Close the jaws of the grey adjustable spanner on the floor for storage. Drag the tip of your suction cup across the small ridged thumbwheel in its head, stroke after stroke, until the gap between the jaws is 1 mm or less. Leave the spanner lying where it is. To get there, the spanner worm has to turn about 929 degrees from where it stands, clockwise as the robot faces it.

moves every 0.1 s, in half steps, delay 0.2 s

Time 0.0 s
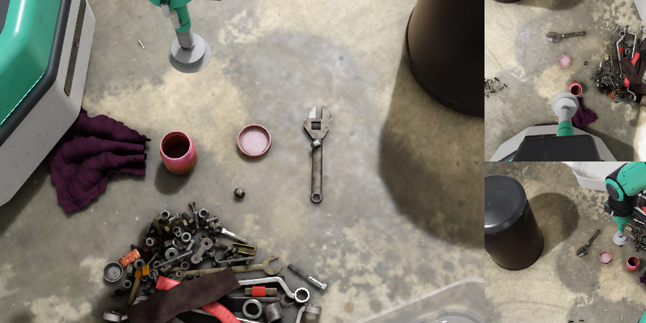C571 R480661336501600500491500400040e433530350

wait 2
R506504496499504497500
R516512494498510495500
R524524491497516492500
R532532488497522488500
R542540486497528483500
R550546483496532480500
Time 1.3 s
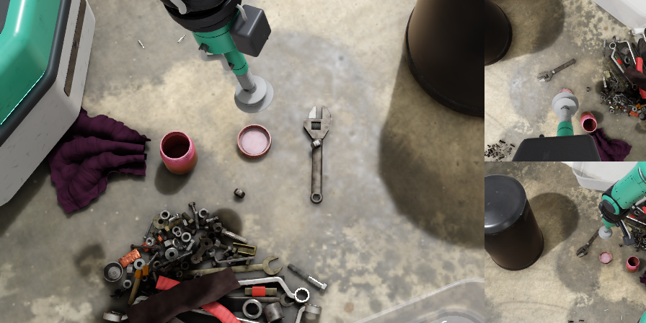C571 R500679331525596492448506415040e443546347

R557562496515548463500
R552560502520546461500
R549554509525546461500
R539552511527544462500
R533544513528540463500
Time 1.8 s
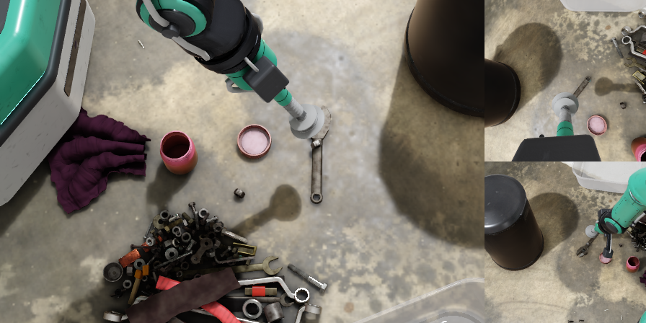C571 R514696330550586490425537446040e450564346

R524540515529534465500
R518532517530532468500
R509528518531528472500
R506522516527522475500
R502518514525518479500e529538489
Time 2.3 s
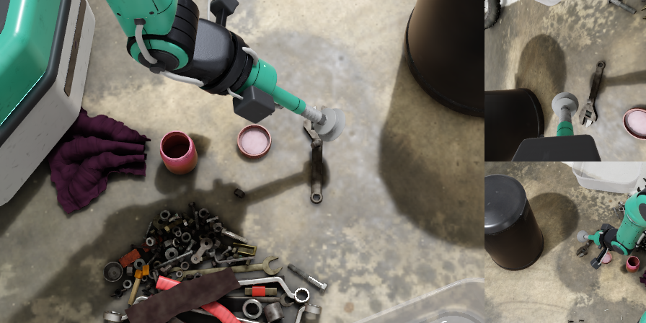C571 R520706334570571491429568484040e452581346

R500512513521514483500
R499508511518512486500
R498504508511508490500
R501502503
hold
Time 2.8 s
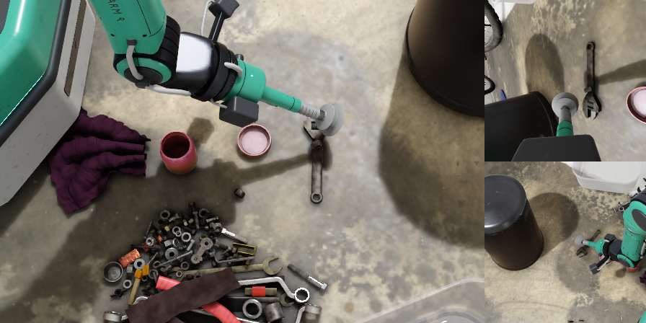C571 R521709337578562494438579505040e455588345

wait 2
R497500501
R496504503
R496508505
R497508505
R498506504
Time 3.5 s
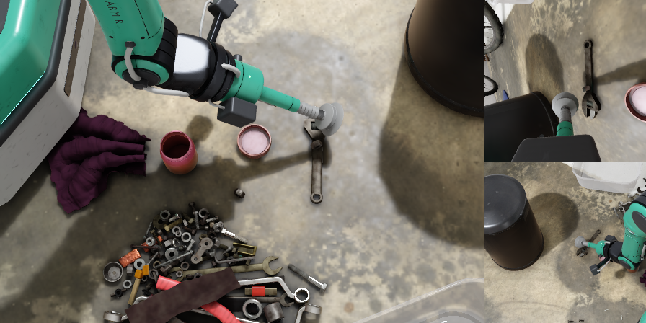C571 R520710337578562494439579505040e455590345

R498506504
R496508505
R496508505
R496508505
R496508503
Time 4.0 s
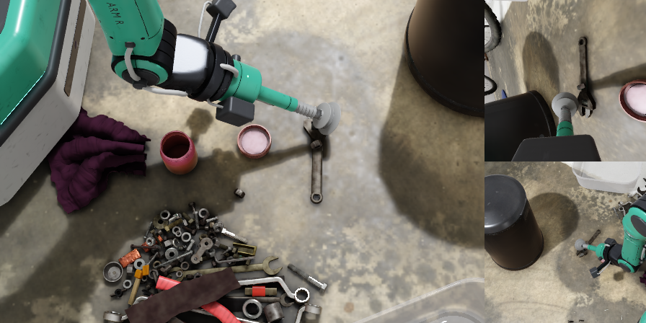C571 R520712339579562494439579505040e455592346

R499508502
R504506497
R506506496
R507508494
R505508494
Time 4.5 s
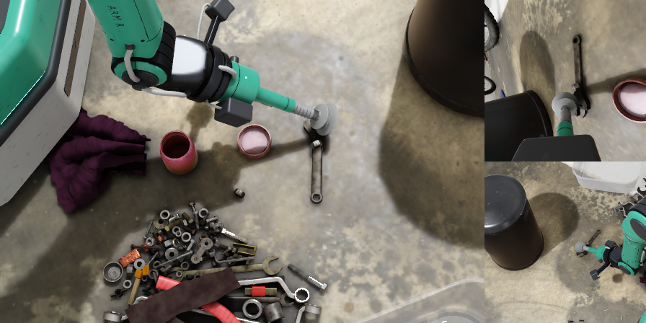C571 R520715339579562494439579505040e455594346

R497498501
hold
hold
hold
hold
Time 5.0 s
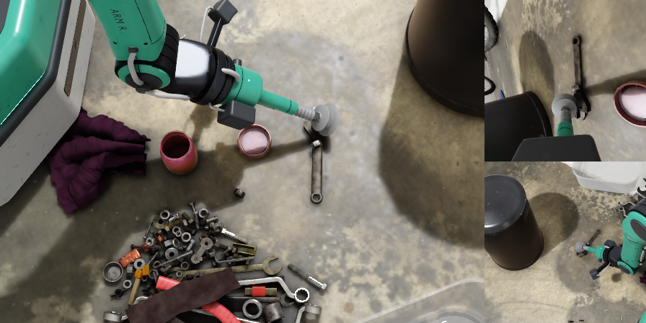C571 R520715339578562494439579505040e455595346

hold
R512520499
R521536499
R513534491
R494518484
R473494487
R460472497
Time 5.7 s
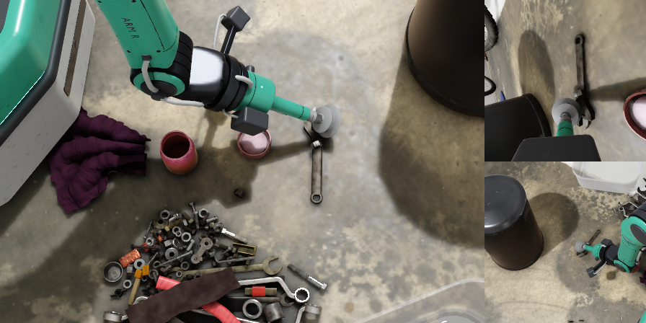C571 R524718337579561493439579505040e454599346

R473472511
R497488516
R515522511
R526542501
R516538490
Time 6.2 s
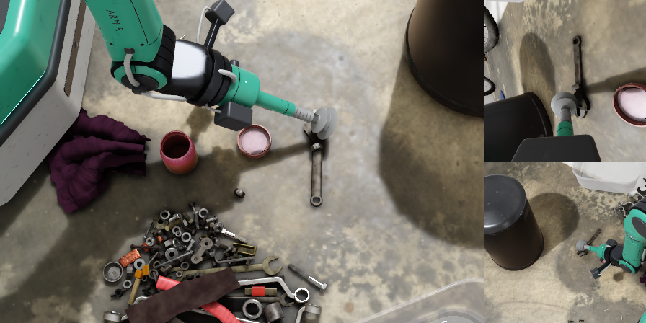C571 R521716338579561494439579505040e455595346

R495520482
R474494484
R460472495
R473472510
R495488515
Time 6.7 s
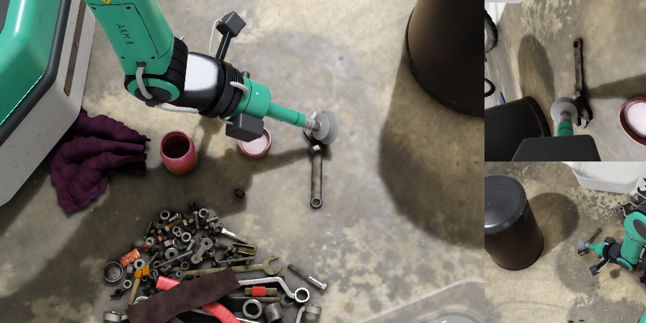C571 R520716336578562494438578505040e454595344

R515522511
R526542501
R516538490
R495520482
R472494485
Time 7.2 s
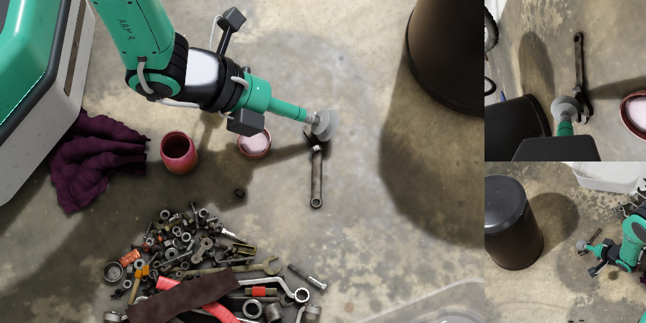C571 R524718337579561494440580504040e454599345

R460472497
R471472511
R493488515
R513522510
R526544501
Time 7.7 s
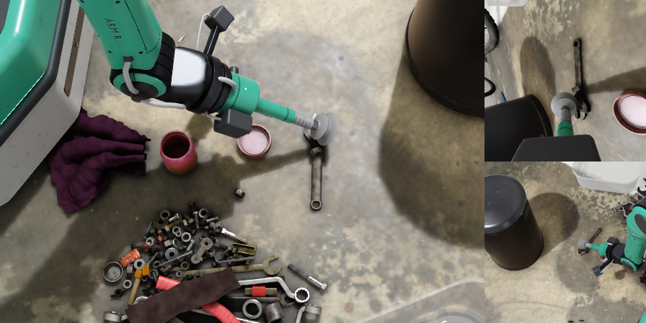C571 R519714336578562494438579505040e454594344

R518538491
R497520483
R474494486
R460472497
R470472508
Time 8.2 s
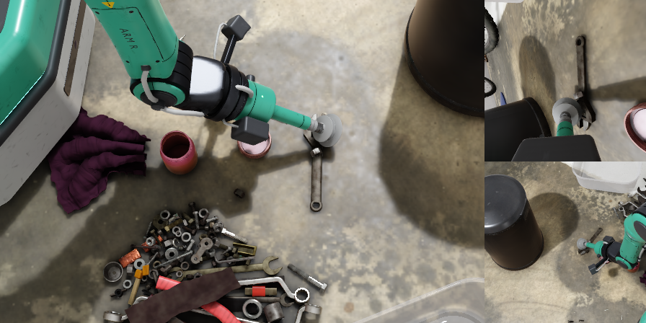C571 R523717334579561493439579505040e454598343

R493488515
R515522511
R526544501
R517538488
R495520482
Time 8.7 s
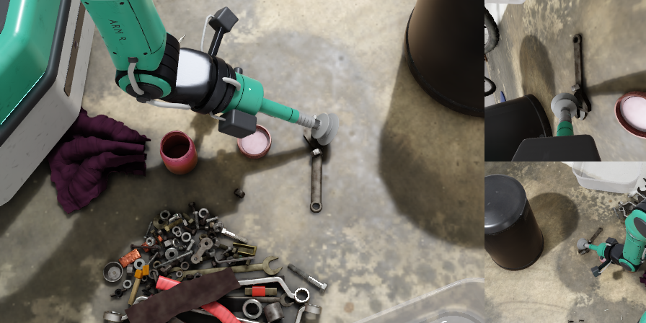C571 R523717336579561494439579504040e454598344

R474494486
R461472499
R471472511
R493488515
R515522511
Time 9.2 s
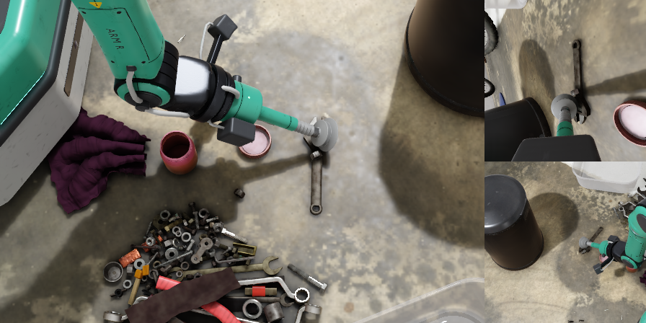C571 R519714334578562494438579505040e453594342

R528544502
R517538488
R495520482
R474494486
R461472499
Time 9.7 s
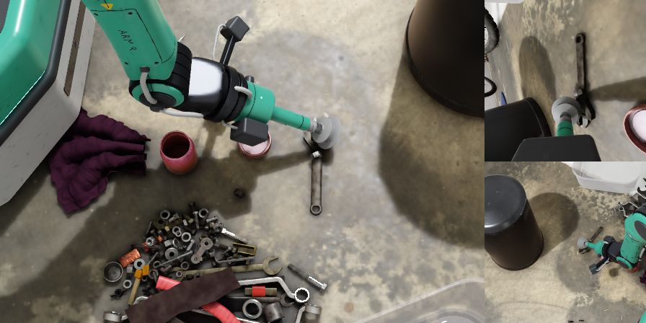C571 R524718333579561493439579504040e453599343

R473472511
R496486518
R508508515
R514518509
R508516511
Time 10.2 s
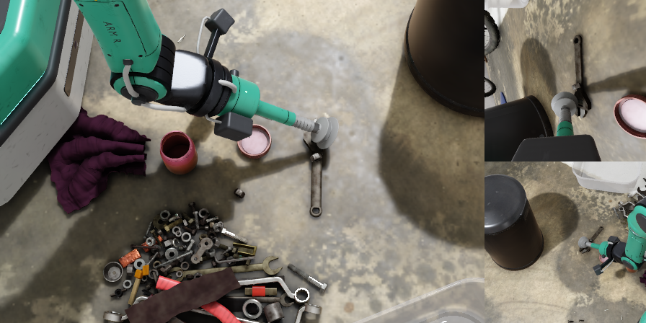C571 R520715335578562494439579505040e454595344

R501508521
R499504530
R497500530
R492490518
R486478507
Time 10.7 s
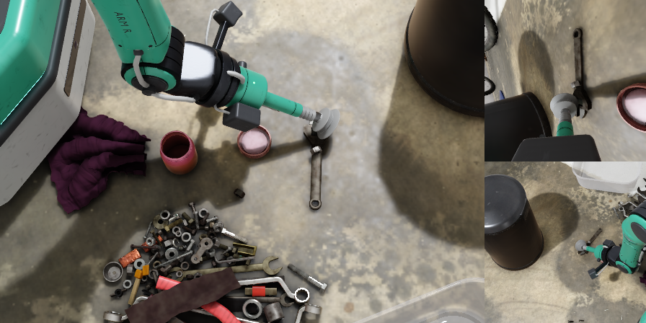C571 R522716340579561493439579505040e455596348

R488464492
R494458484
R499468488
hold
hold
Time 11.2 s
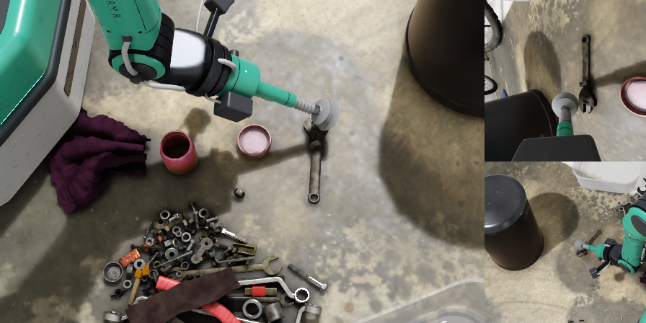C571 R519709339579562494439579505040e455588346

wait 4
R501496498
hold
R500498500
hold
hold
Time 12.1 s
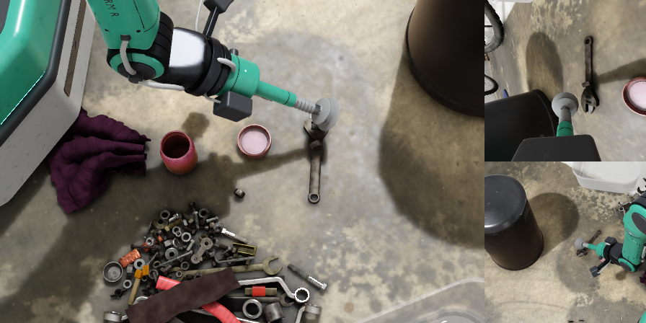C571 R519709339578562494439579505040e455588346

R499518502
R499538502
R511554501
R526554497
R518536491
R494518484
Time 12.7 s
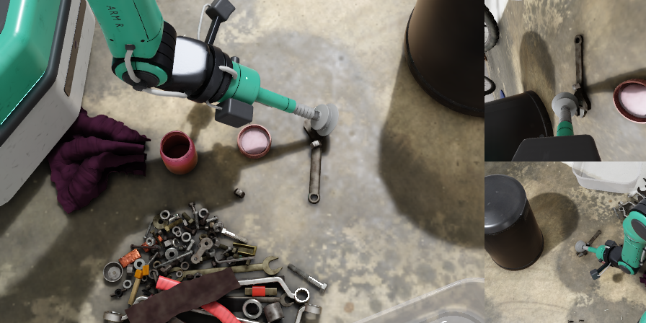C571 R522717339579561494439579505040e454598347

R473492487
R460470497
R473472510
R496488514
R515520511
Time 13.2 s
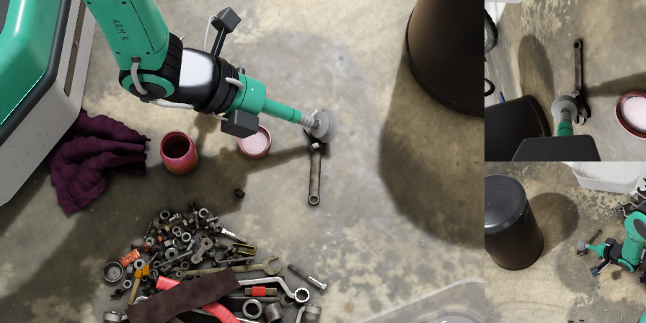C571 R519715337578562494438578505040e454594345

R525542503
R516538490
R495520482
R474492486
R462470500
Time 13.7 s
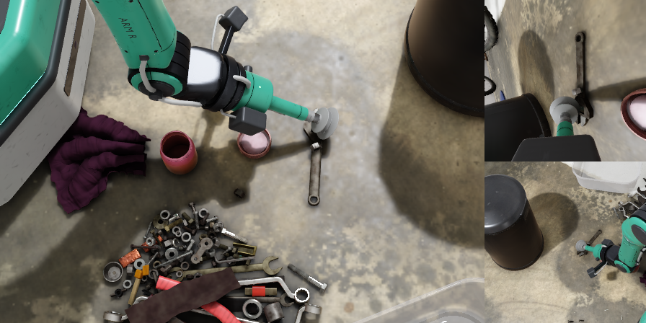C571 R524718337579561493440580504040e454599345

R473470510
R494488513
R514522509
R525544503
R518536491
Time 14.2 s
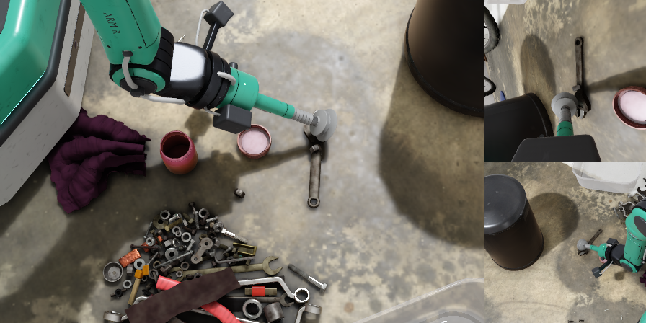C571 R519715337578562494438579505040e454595345

R495518482
R474492486
R461470497
R473472510
R496488514
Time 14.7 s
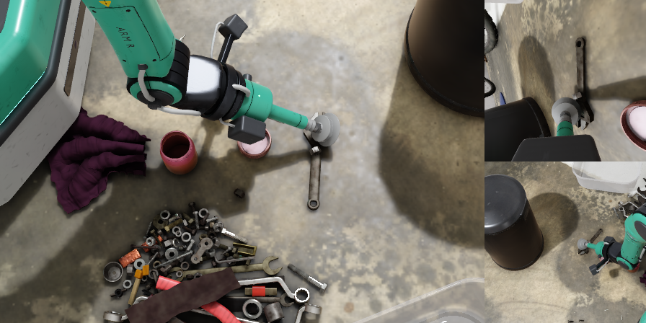C571 R521716335578562494438579505040e453595343

R515522511
R526544501
R516538490
R495518482
R474492486
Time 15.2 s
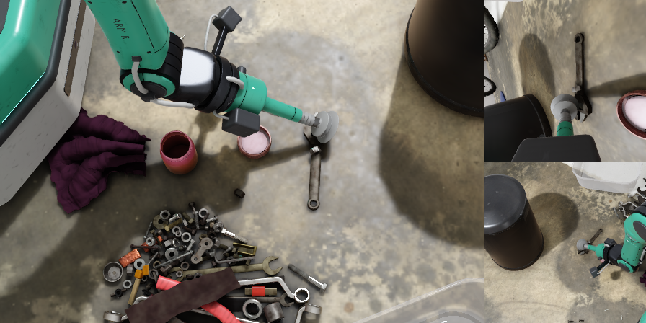C571 R524718336579561494440580504040e453599345

R461470497
R473470510
R496488514
R515522511
R526544501
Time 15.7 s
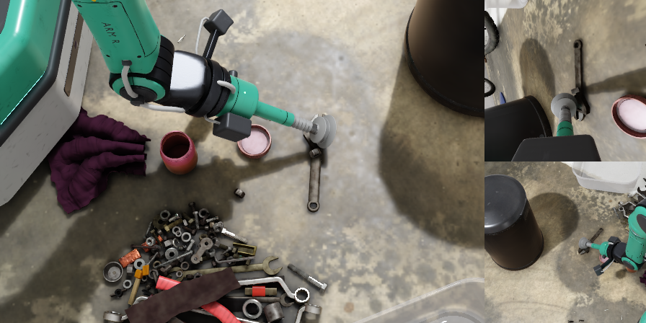C571 R519714335578562494438579505040e453593344

R516538490
R495518482
R474492486
R461470497
R473470510
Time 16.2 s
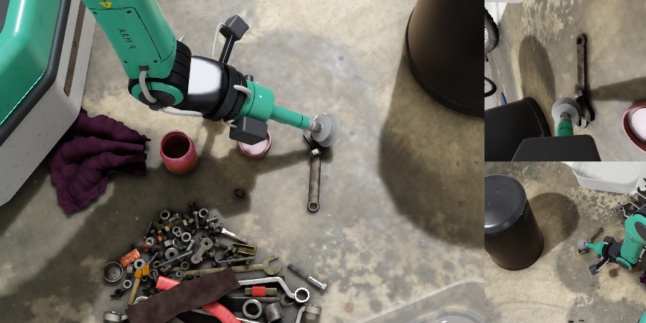C571 R523718333579561493439579505040e453598343

R496488514
R515522511
R526544501
R517538488
R495520482
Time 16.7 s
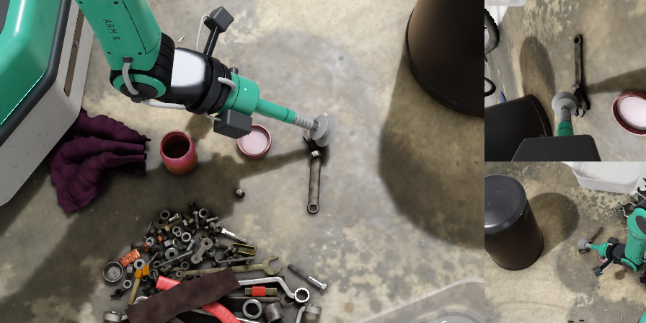C571 R521716335579561494439579505040e453598344

R474492486
R461470499
R474472512
R498486519
R508508515
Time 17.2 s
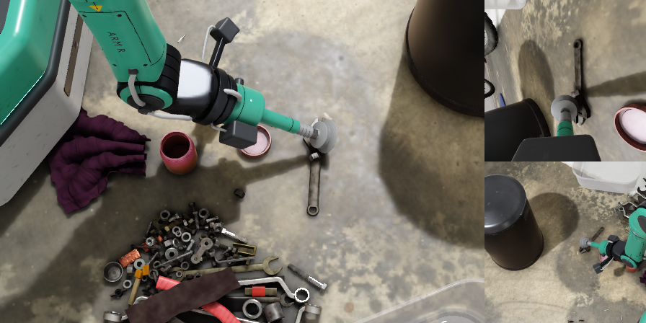C571 R519715333578562494438578505040e453594342

R515518507
R510516511
R503506521
R498502528
R498500528
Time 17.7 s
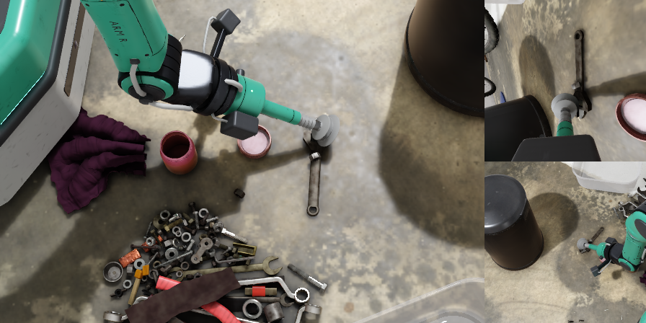C571 R521716337579561494439579505040e454596346

R492490518
R486478507
R488464492
R496456485
R499468488
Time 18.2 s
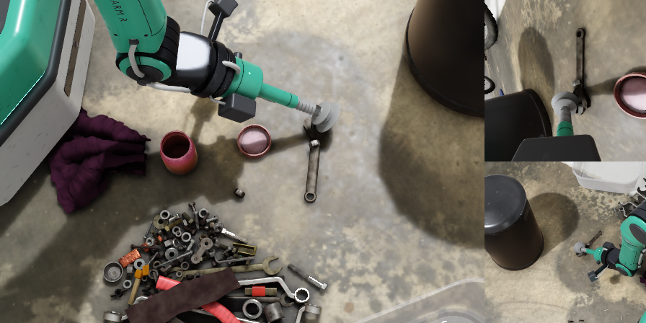C571 R519714341578562494438579505040e454592348

hold
hold
hold
R500518500
R502538501
R513554501
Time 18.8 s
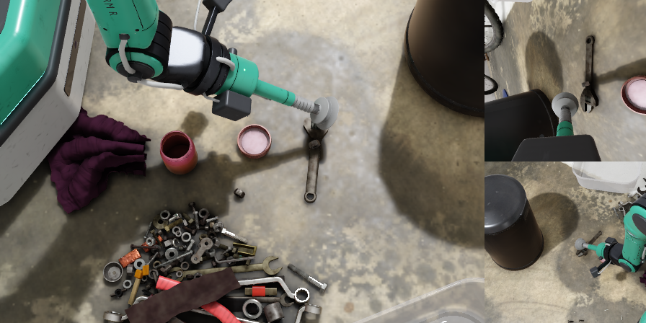C571 R519709339579562494439579505040e454590346

R527554499
R518538491
R495518482
R472494485
R459470498
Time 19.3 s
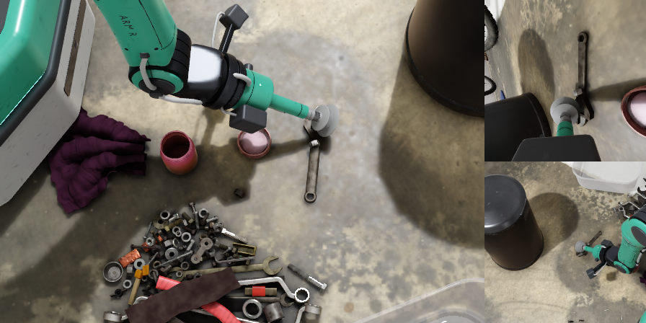C571 R524718338579561494440580504040e453599346

R473472511
R496488514
R515522511
R528542502
R516538490
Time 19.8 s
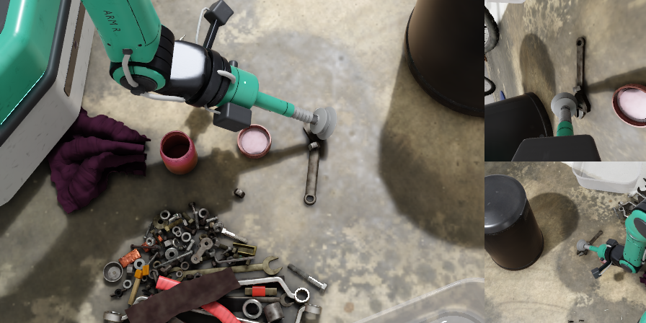C571 R520715338578562494438579505040e454595346

R493520481
R471494486
R461470499
R473470510e505464498
R496488514e507490508
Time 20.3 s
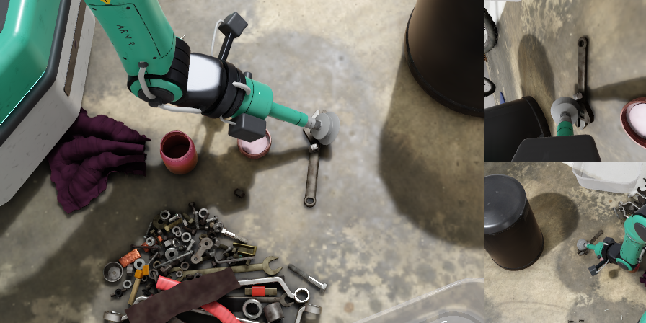C571 R521717336578562494438579505040e453595344

R515522511
R526542501
R516536490
R495520482
R472492485
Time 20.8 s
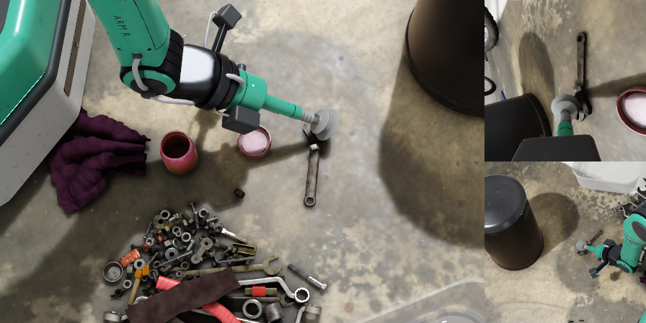C571 R524718337579561494439579504040e454599346

R460470497
R473472510
R496488514
R515522511
R526544501
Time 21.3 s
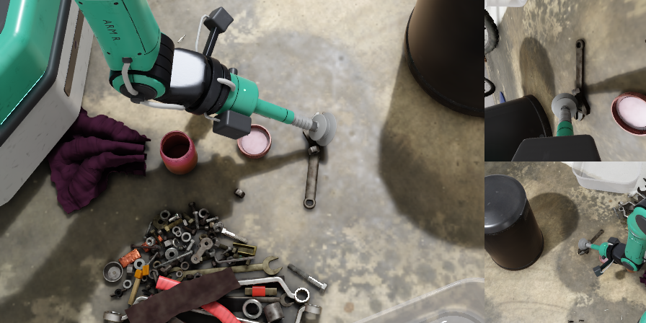C571 R519714336578562494438579505040e454594344

R516538490
R495520482
R473494487
R461470499
R474470508
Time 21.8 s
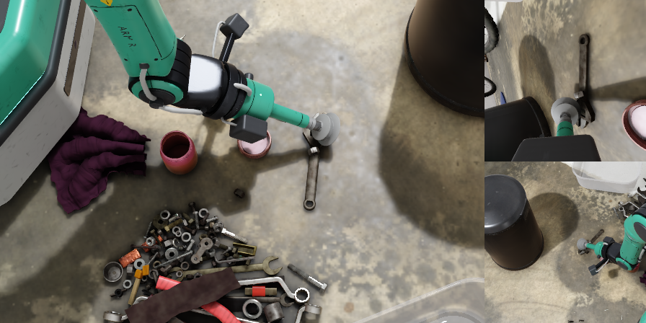C571 R523718334579561493439579505040e453598343

R496488514
R515522511
R526544501
R516538490
R492518483
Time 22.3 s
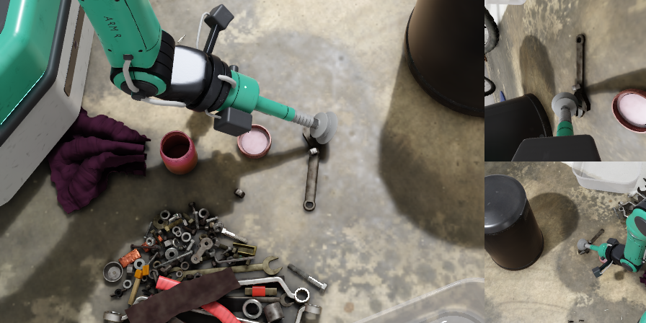C571 R521716336579561494439579505040e454598345

R472494485
R462472496
R475470511
R496486514
R515522511
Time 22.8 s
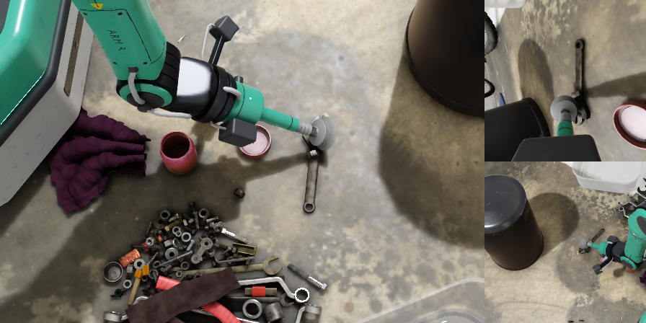C571 R519715334578562494438578505040e453594343

R526544501
R516538490
R493520481
R472494485
R461470497
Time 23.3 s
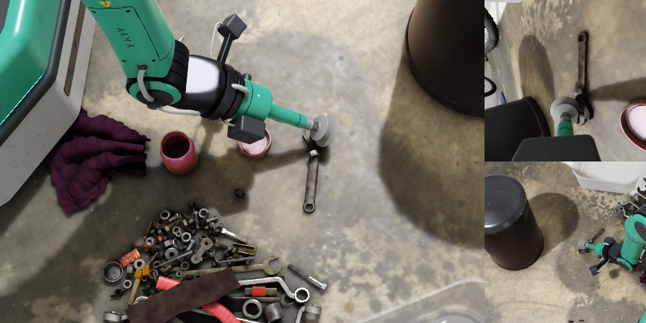C571 R524718334579561493439579504040e453599343

R476470513
R498486519
R508510515
R514518509
R510514511
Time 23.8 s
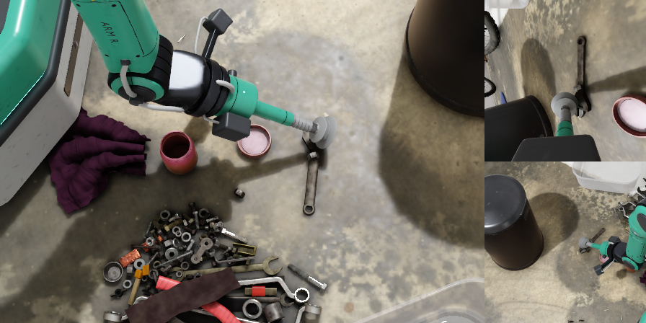C571 R519714335578562494438579505040e453594344

R504508520
R500504529
R498500528
R490490517
R485478504
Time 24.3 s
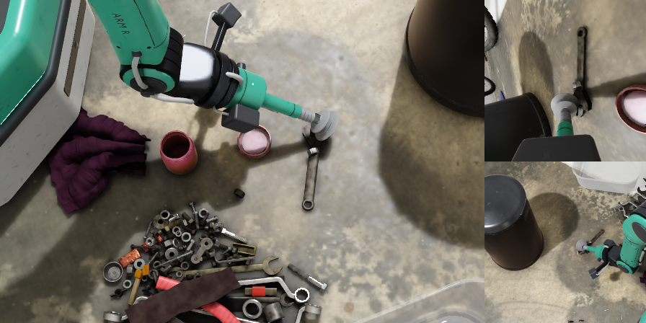C571 R521716339579561493439579505040e454596348

R488464492
R498456486
R501470489
R500488496
hold
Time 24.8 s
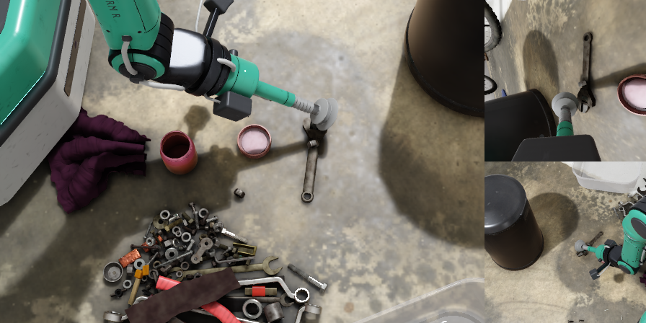C571 R519709339579562494439579505040e454588346

hold
R499518502
R499538502
R511554501
R526554497
R516536490
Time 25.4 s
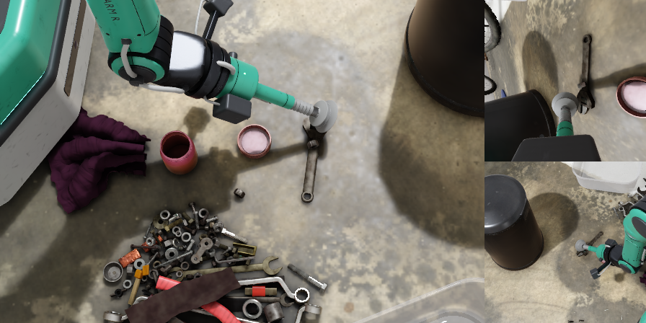C571 R519714339578562494438579505040e454595347

R494518484
R473492487
R461470497
R473470510
R496488514
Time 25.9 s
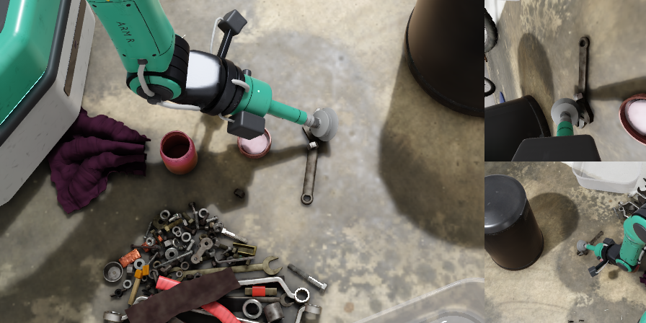C571 R521717336578562494438578505040e453595345

R516522512
R528542502
R516536490
R493520481
R472492485
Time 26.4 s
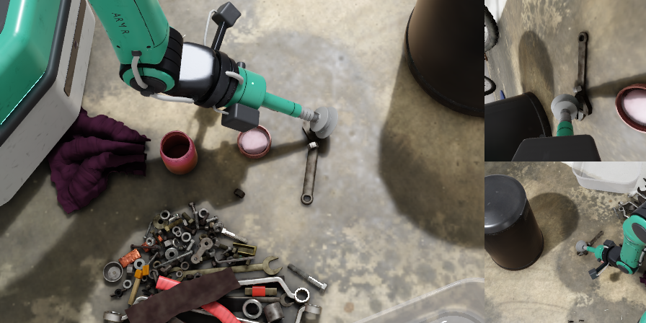C571 R523718338579561494439579504040e454599346

R460470497
R473470510
R496488514
R515522509
R526544501
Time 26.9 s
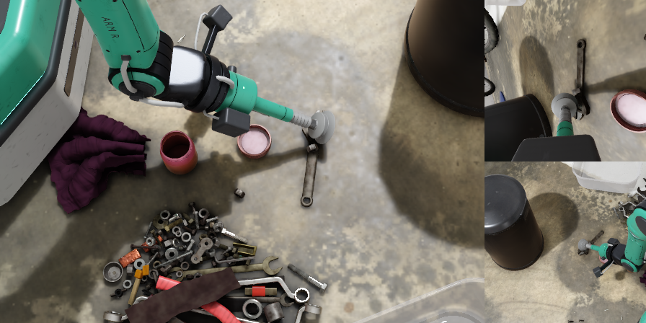C571 R518714337578562494438579505040e453593345

R516536490
R494518484
R473492487
R461470499
R474470508
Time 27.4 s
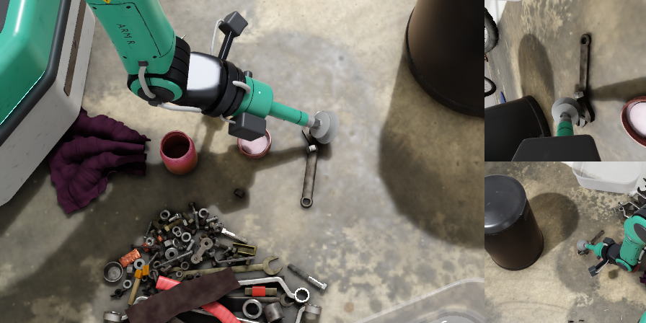C571 R523718335579561493439579505040e453597344

R497488512
R515522511
R526544501
R516538490
R495518482
